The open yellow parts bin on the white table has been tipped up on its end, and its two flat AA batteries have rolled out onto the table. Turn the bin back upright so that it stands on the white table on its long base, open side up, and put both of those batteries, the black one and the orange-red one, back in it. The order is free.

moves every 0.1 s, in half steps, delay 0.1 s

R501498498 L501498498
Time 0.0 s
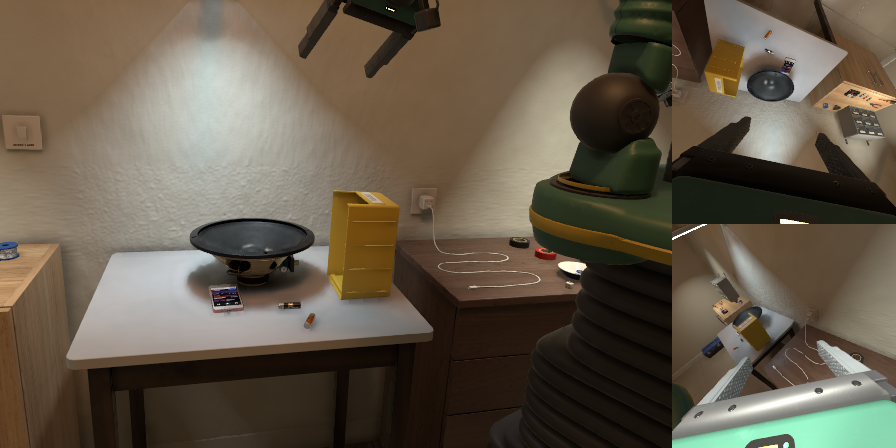C517 R669515583418553522535516592110e687434517 L498496469453564561413480454110e604430437

B499503496
B497512485
B494525471
B492537457
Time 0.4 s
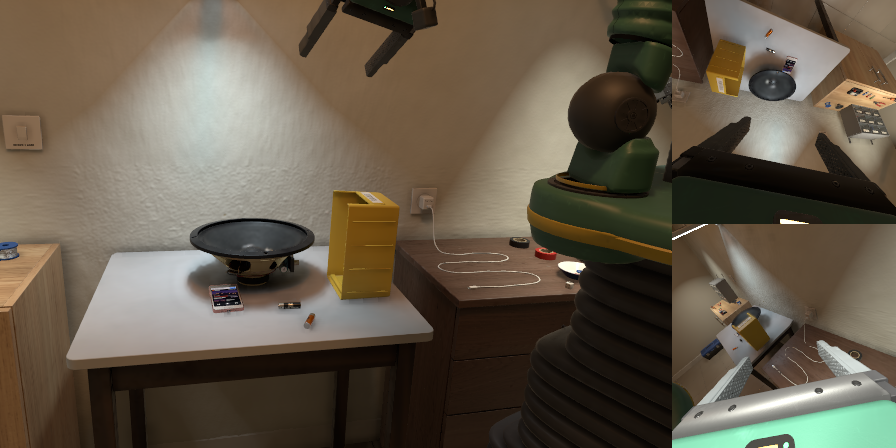C517 R672516581419553524538517591110e687434514 L498495473455564562412479457110e602430436

B490546446
B489554437
B488559431
B488560428
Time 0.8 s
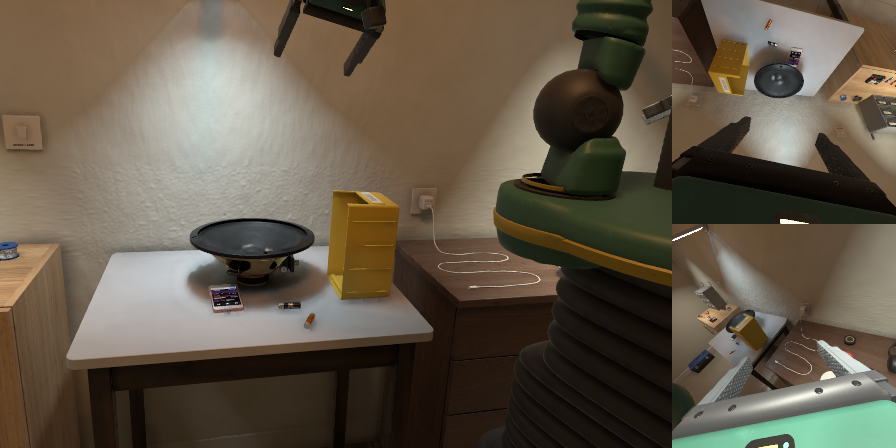C517 R677515557425553538553516583110e681433491 L486496480466564569406480473110e585430429

R499498502 B488558429
B488555433
B489550440
B491542450
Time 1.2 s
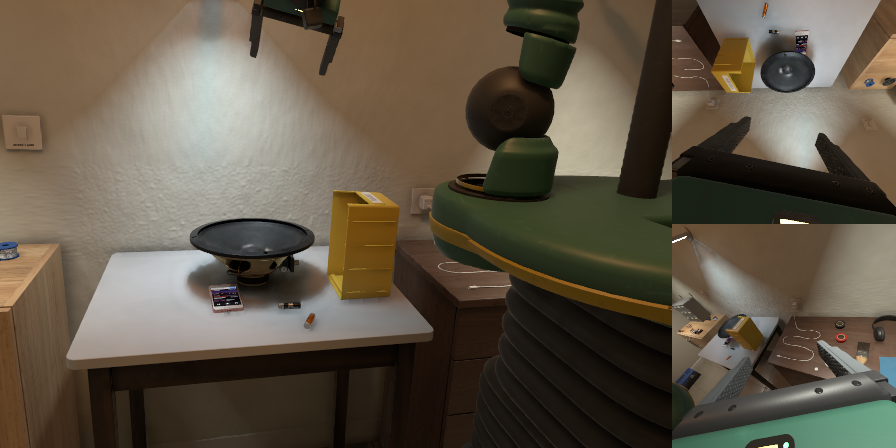C517 R679515529434553553570516570110e671434464 L477496494482564575402480493110e564430422

B493531462
B496520476
B498508490
hold
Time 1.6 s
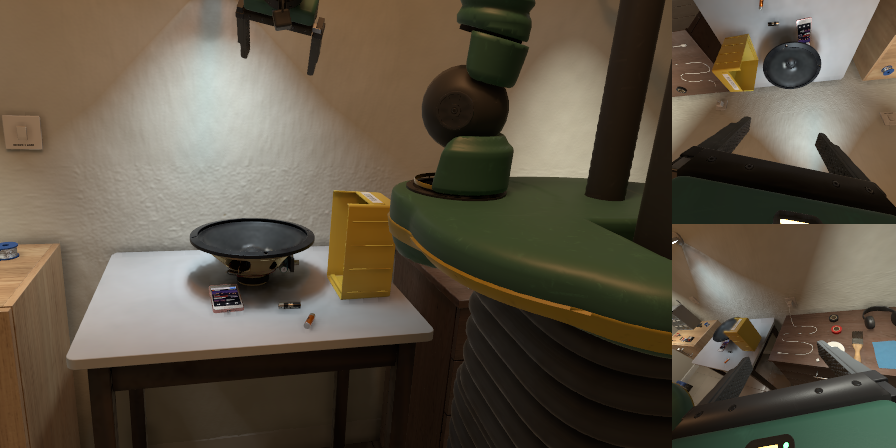C517 R677515515440554560577515563110e662434450 L472497501490564576402481503110e551430421

hold
hold
hold
hold
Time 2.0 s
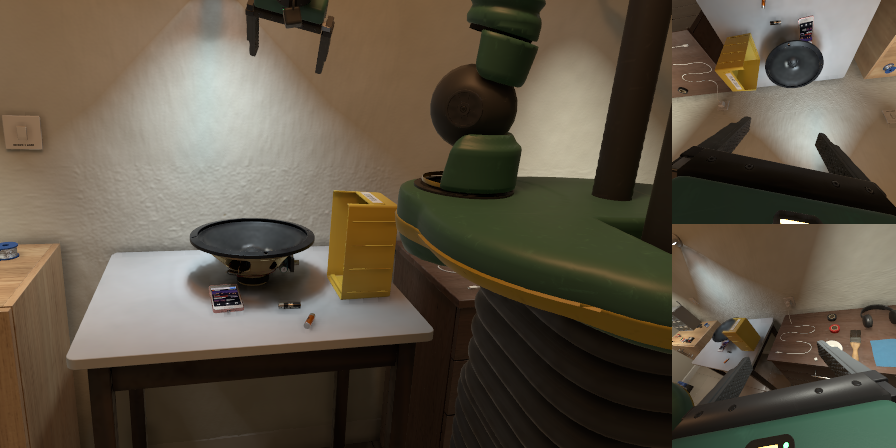C517 R681516516440553560576516563110e663434450 L476495502489564576402480503110e551430421

hold
hold
hold
hold
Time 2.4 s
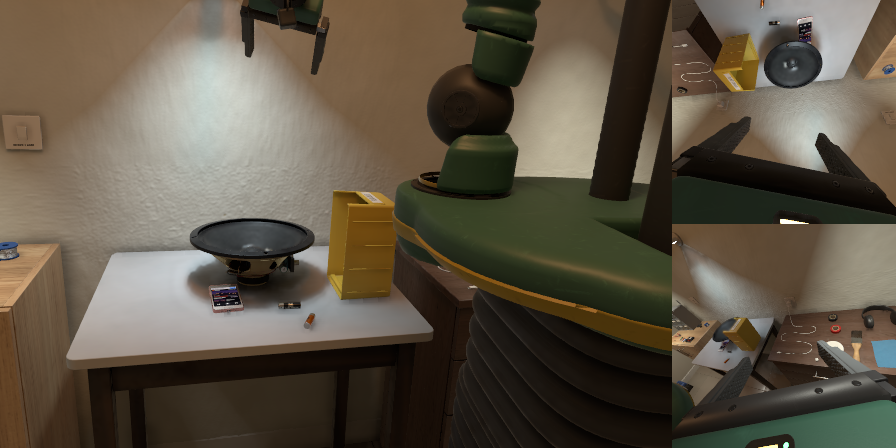C517 R679515516440554560576516563110e662434449 L473496501489564576402480503110e550430421

L505506503500504500460
L510518511499512498460
L515538521499522496460
L521554530497530495460
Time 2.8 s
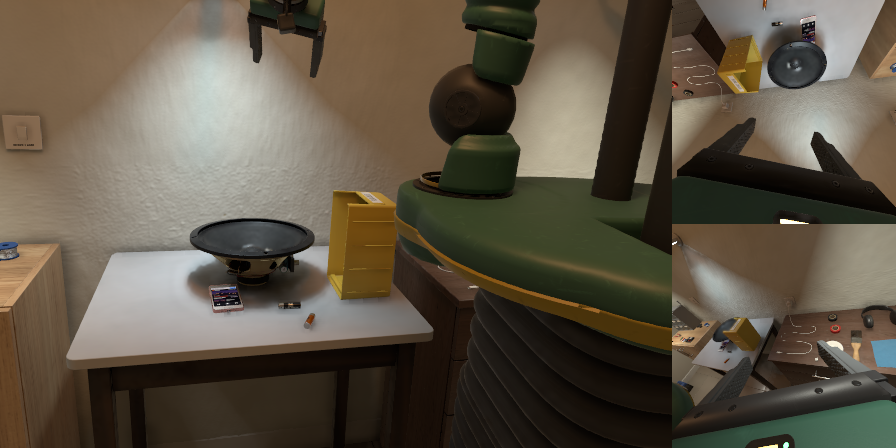C517 R679515516440553560576516563110e662434449 L475499503494564576402481509087e548430422

L525566538495534495472
L527568538495538495500
L528570536497538497500
L528568536497538497500
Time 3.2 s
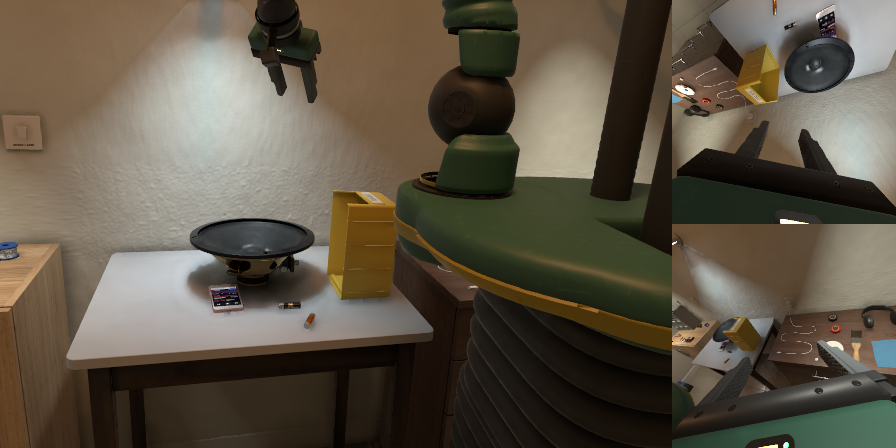C517 R679515516440553560576516563110e662434450 L481513511516566573407485534052e534430430

L528568536495538497500
L528568534493538496500
L528568534495536497500
L528568534494536498500
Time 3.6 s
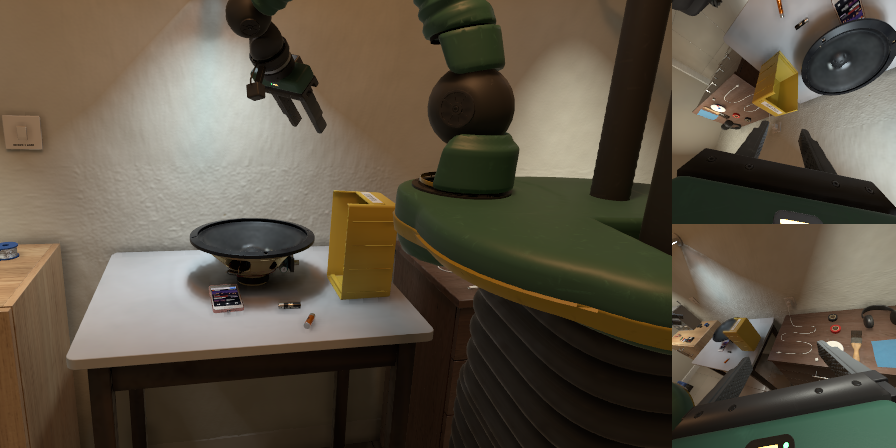C517 R679515516440553560576516563110e662434450 L487528519537569563420490559052e518435441

L529568532494538498500
L529568532494538498500
L527568532494536498500
L526568534494536498500
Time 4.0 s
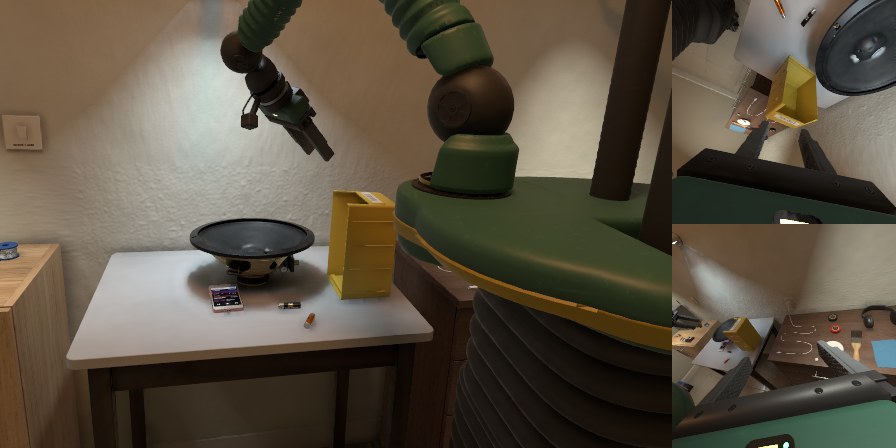C517 R679515516440553560576516563110e662434450 L493543527554570547439494579052e505445454

L524568533494536500500
L525570531494536500500
L525576530496534501500
L524580525496528501500
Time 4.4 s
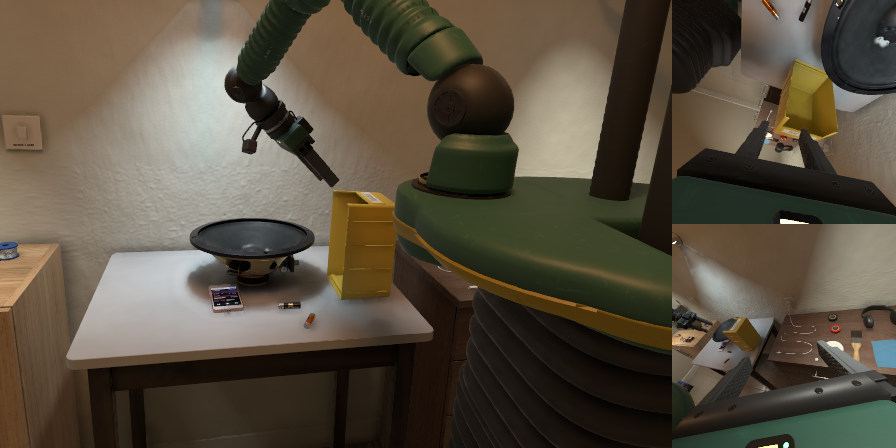C517 R679515516440554560576516563110e662434449 L498558534564571527462499593052e497460468

L518580517498518501500
L512572507
L508552500
L505532497
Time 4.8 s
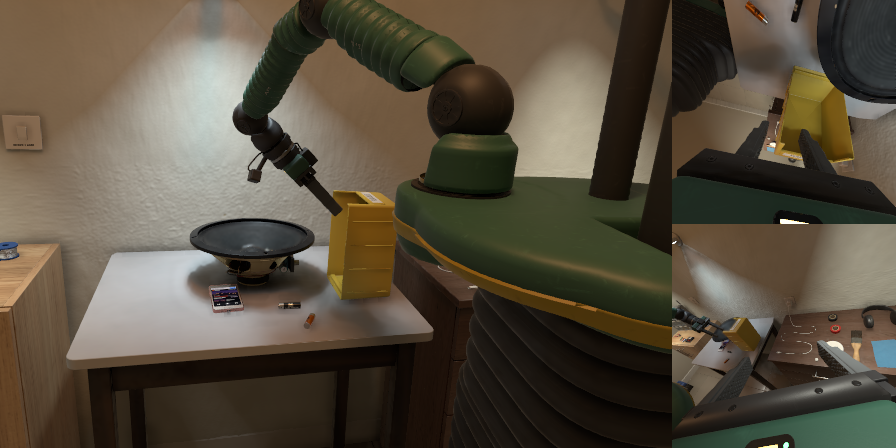C517 R679515516440554559576516563110e662434449 L501575537567572518473500596052e494475477

L502514499
hold
hold
hold
hold
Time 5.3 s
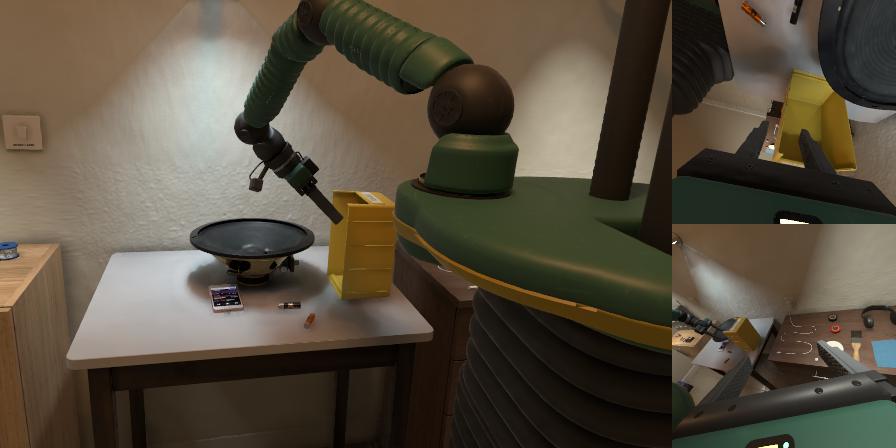C517 R679515516440554560576516563110e662434449 L502578537567572519473500596052e493477478

hold
hold
L499494496
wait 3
L510506501500502500500
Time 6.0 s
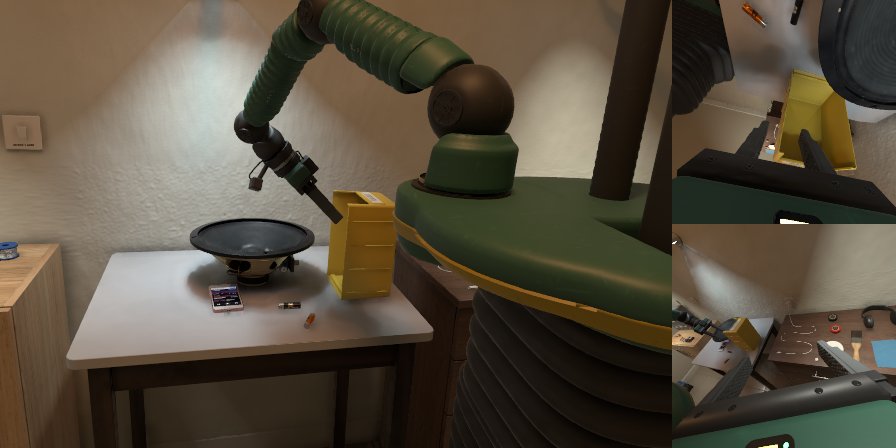C517 R679515516440553560576516563110e662434449 L502578537567572519473500596052e493477478

L520516503
L534532505
L545546508
L551552512499500502500
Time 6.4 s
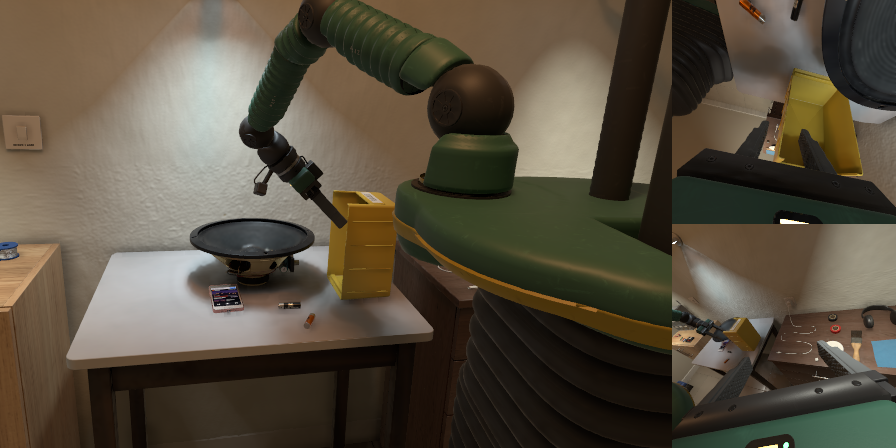C517 R679515516440554560576516563110e662434449 L505582538567572518474500596052e494478480

L551552512
L545544510
L535534507
L525522507
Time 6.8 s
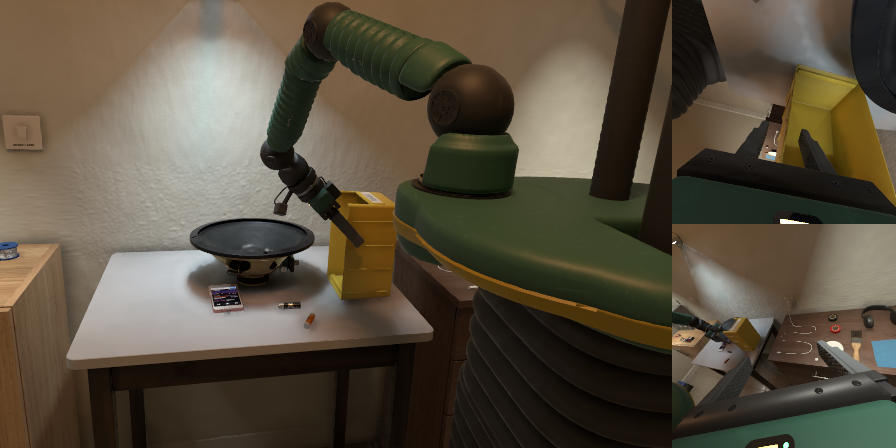C517 R679515516440554559576516563110e662434449 L516593540566573518474500596052e496484484

L516516502
L508506500
hold
hold
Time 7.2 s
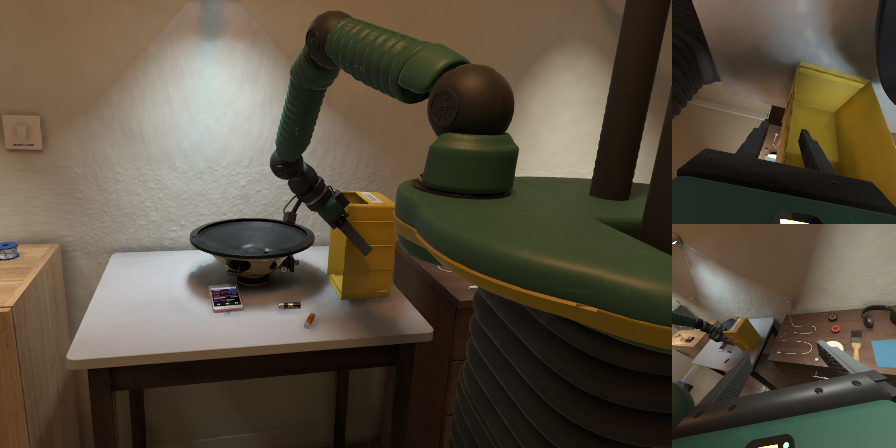C517 R679515516440553560576516563110e662434449 L520597542566573518474500596052e497486485

L501498498500500500460
L501498498500500500460
L501498498500500500460
L499496498500500500465
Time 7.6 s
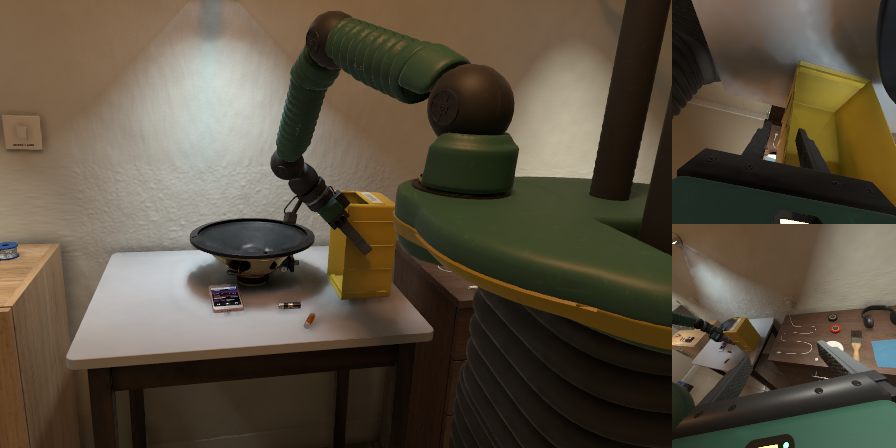C517 R679515516440553560576516563110e662434449 L520597542566573518474500596035e497486486

hold
hold
hold
hold
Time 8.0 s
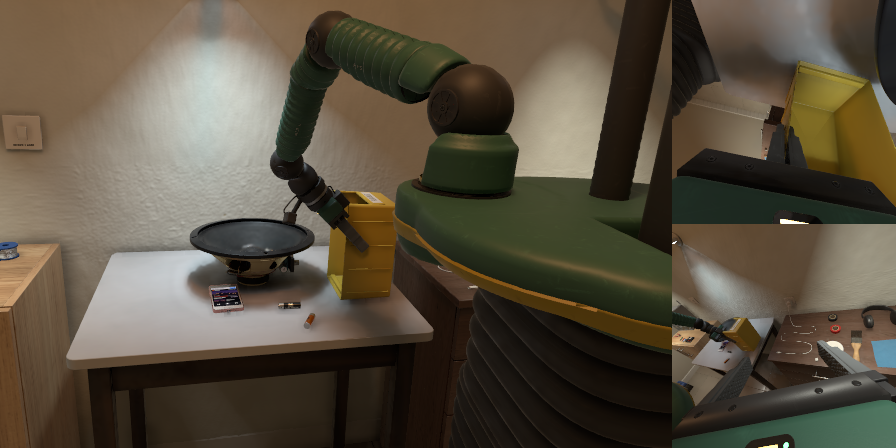C517 R679515516440553560576516563110e662434449 L520597542566573518474500596003e497486485

L501484498
L501468498502502501500
L498446499507508506500
L493430496513514514500
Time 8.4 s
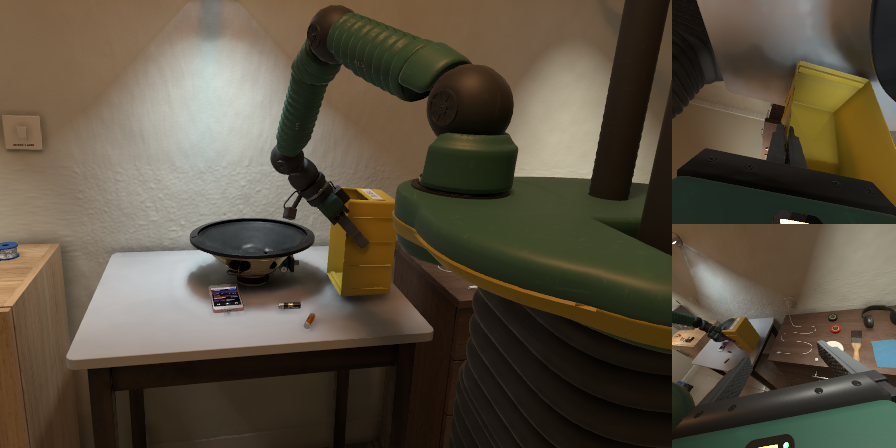C517 R679515516440554559576516563110e662434449 L519594542566573517475500597003e497484485

L489420495516518519500
L489422495517522521500
L489430495519524522500
L488438497519524524500
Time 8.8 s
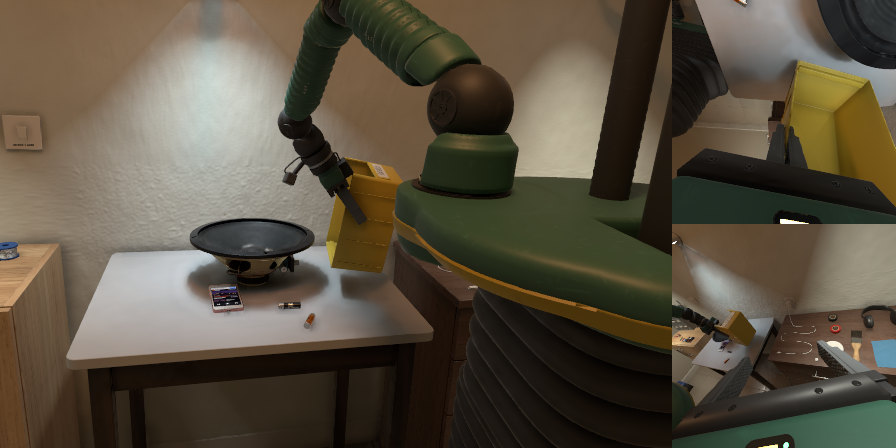C517 R679515516440553560576516563110e662434449 L517579541556581517489487599003e503469481

L486446498519522524500
L485454500519522524500
L485460500519524522500
L485466500519524522500
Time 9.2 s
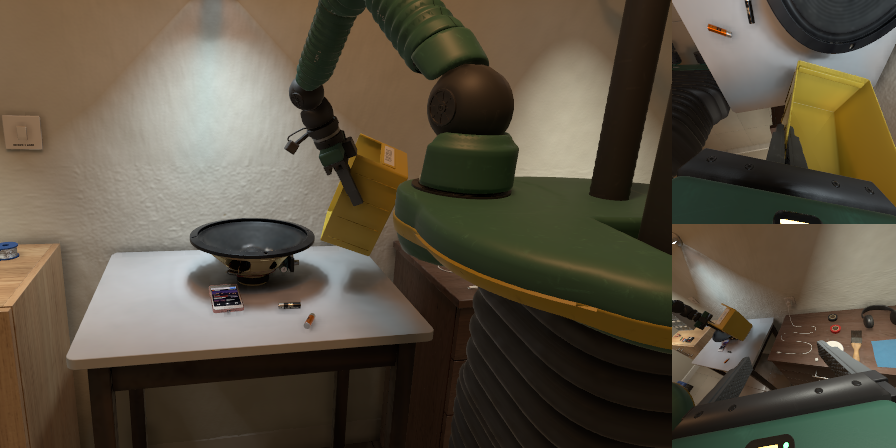C517 R679515516440553559576516563110e662434449 L514569541544588519509475596003e509458476

L485472500519522524500
L487476501519522524500
L487480503519524522500
L484486504519524522500
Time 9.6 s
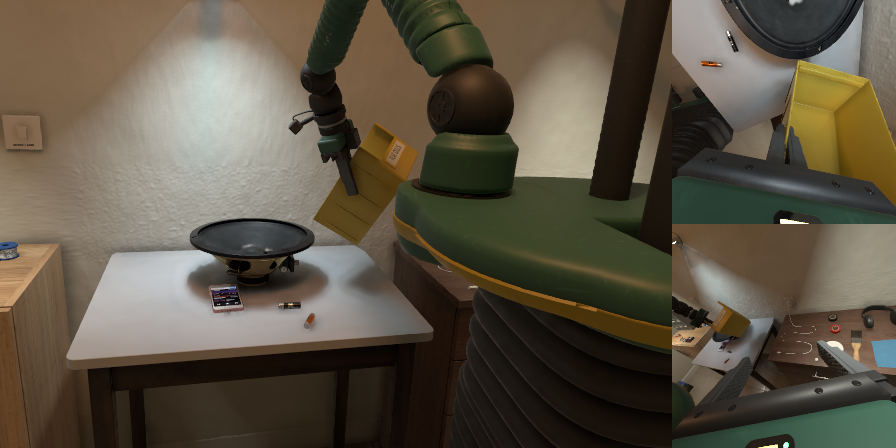C517 R679515516440554559576516563110e662434449 L511564542532592524531466589003e513451471

L484492504519522522500
L486496505517522521500
L486500505517522523500
L486504505519522524500
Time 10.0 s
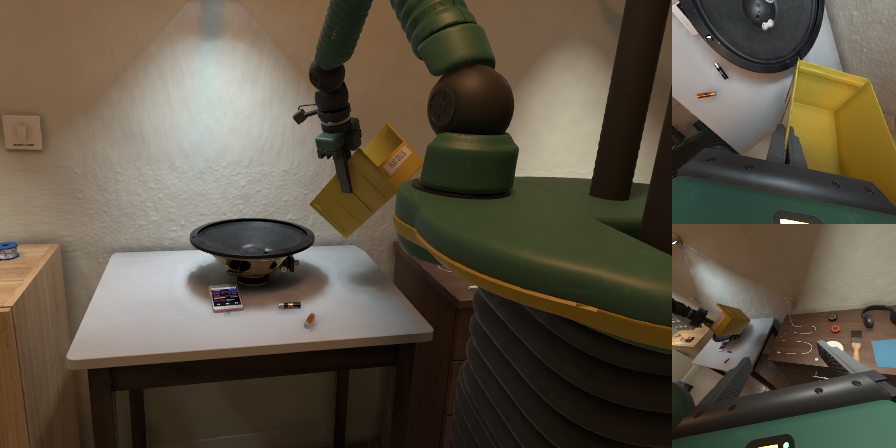C517 R679515516440554559576516563110e662434449 L508564543520593531551463578003e515448468

L488510505519522522500
L488514505519522522500
L488520505519522524500
L488524507519522524500
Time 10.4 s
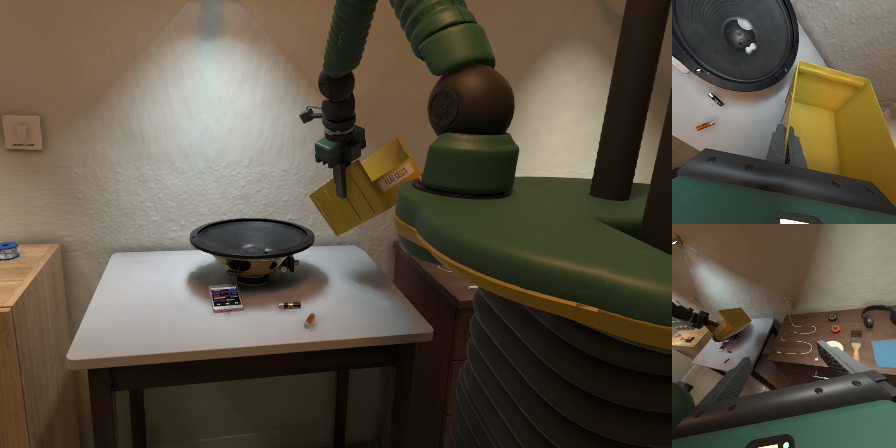C517 R679515516440553559576516563110e662434449 L506567545509591540569465563003e514447466

L492530508517524521500
L492534508517524521500
L492538506519522522500
L492542508519522522500
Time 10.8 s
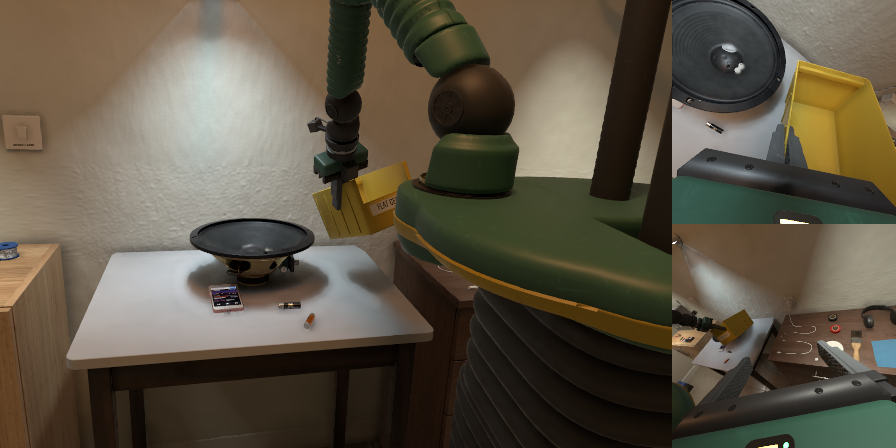C517 R679515516440553559576516563110e662434449 L503575547501587550584472546003e507451467

L494548507517522521500
L496554507517524521500
L496562507519524522500e454574525
L498568508519522522500e461582531
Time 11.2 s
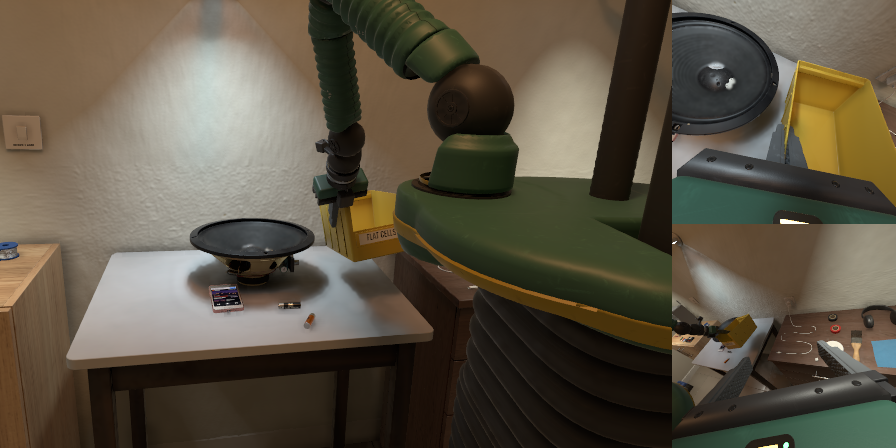C517 R679515516440553559576516563110e662434449 L502587549496579561595484528003e496462469

L500566506516520519500e468584529
L499558504512516516500e470576519
L500540500510512511500e480556511
L501522498507506506500e486538505
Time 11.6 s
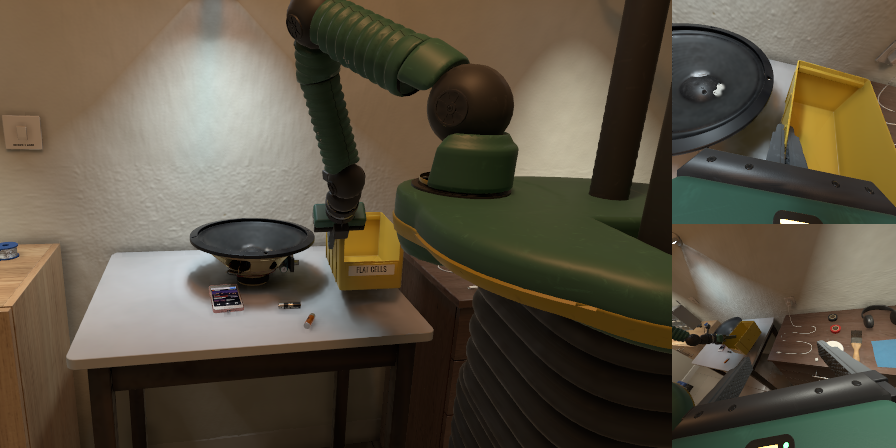C517 R679515516440554559576516563110e662434449 L501600551493571570599495514003e489479475

L502508499503504503500e493518502
L501498498e496506499
L501496496501500498500e497502497
Le497502497
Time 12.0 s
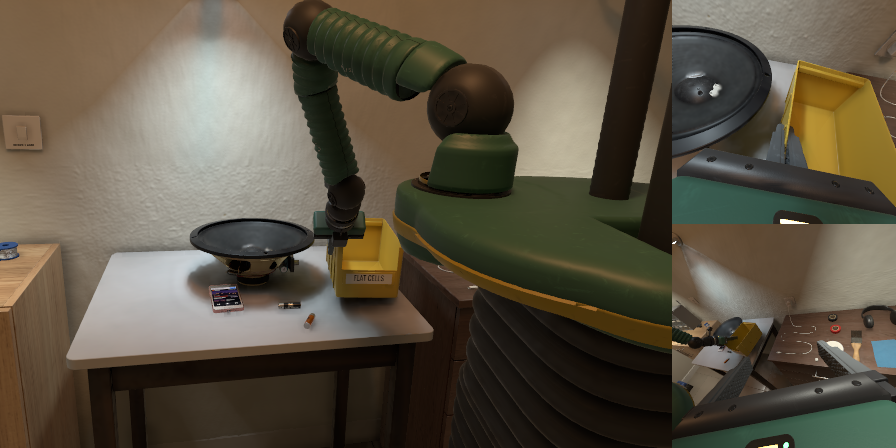C517 R679515516440554560576516563110e662434449 L502603551493570571599498511003e488483476

L501494498
L501500498
L501508498
L501516498503500497500
L500518500
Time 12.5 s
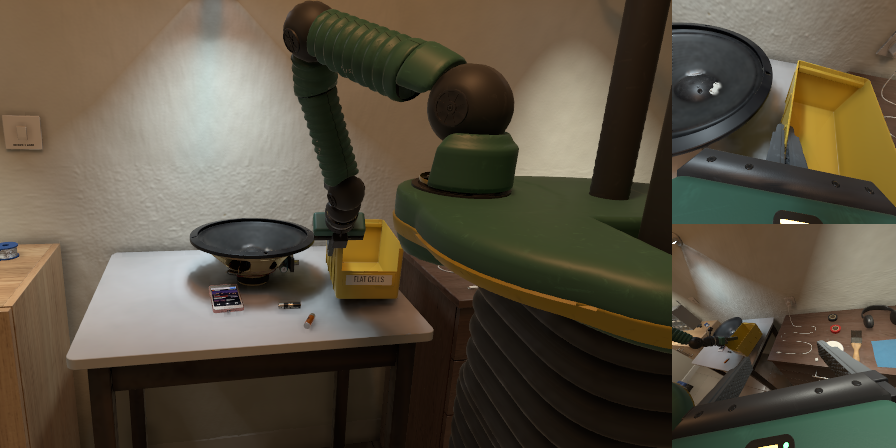C517 R679515516440553560576516563110e662434449 L502604551493570571599498511003e488484477

L501518498
L501512498
L501510496
L501504498
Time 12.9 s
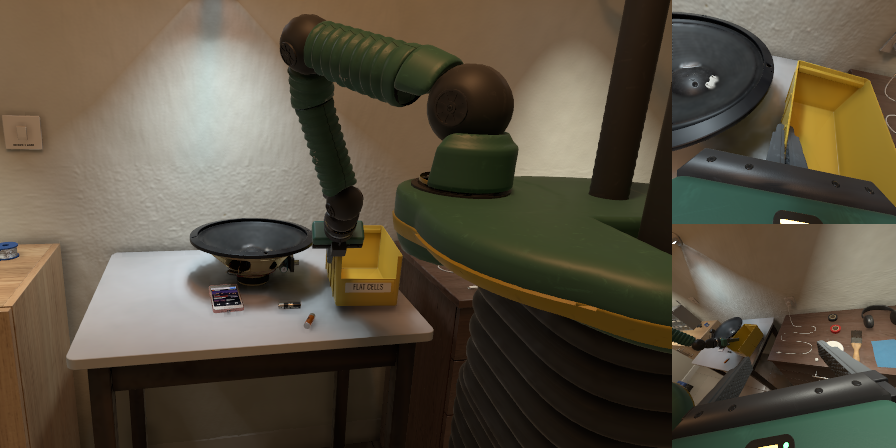C517 R679515516440554559576516563110e662434449 L501609551494570571599497511003e487489477

L501502498
Le495508497
L501498498502500501539
hold
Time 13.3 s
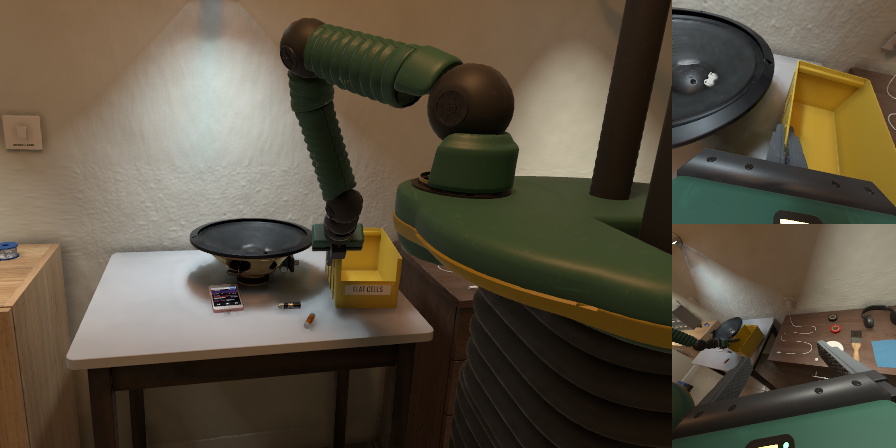C517 R679515516440553560576516563110e662434449 L501610551494570571599497511003e486490478

hold
hold
hold
hold
